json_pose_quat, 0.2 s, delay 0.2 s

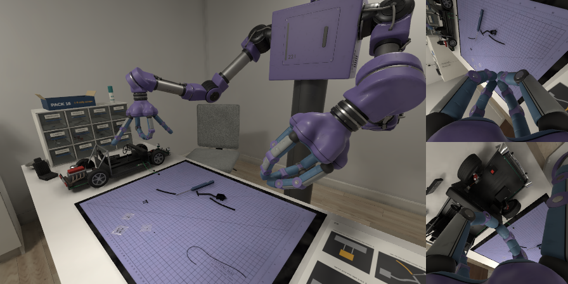R 616 -530 127, 5 5 -100, 5 100 5, 1, tips 0 -10 163, 141 0 162, 0 11 163, -141 0 162. L 680 119 171, 21 -64 -74, -83 28 -47, 8, tips 0 14 179, 13 0 179, 0 -14 178, -13 0 179. Camera 1080 288 390, -72 -62 -31, -65 76 -3
{"right": {"position": [0.616, -0.530, 0.127], "rotation": [0.023, 0.027, 0.999, 0.026], "gripper": 0.001, "thumb": [0.000, -0.010, 0.163], "index": [0.141, 0.000, 0.162], "middle": [0.000, 0.011, 0.163], "ring": [-0.141, 0.000, 0.162]}, "left": {"position": [0.680, 0.119, 0.171], "rotation": [0.083, 0.487, -0.797, 0.348], "gripper": 0.008, "thumb": [0.000, 0.014, 0.179], "index": [0.013, 0.000, 0.179], "middle": [0.000, -0.014, 0.178], "ring": [-0.013, 0.000, 0.179]}}

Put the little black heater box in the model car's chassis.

{"right": {"position": [0.617, -0.531, 0.091], "rotation": [0.026, 0.027, 0.999, 0.022], "gripper": 0.000, "thumb": [0.000, -0.008, 0.161], "middle": [0.000, 0.009, 0.161]}, "left": {"middle": [0.000, -0.014, 0.179]}}
